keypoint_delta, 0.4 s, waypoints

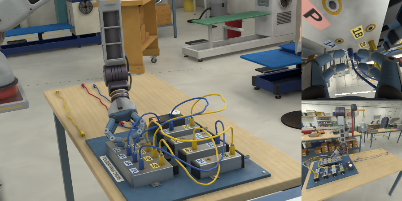R -112 589 1374, 14 70 -70, 98 -18 2, 27, tips 18 -23 131, 18 20 130, -18 22 130, -18 -23 130. Base. Camera 661, -2 31 95, 100 7 0

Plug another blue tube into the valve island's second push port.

R490434570496502500506500500t500498500i500503500m500505500r500498501 B500500500
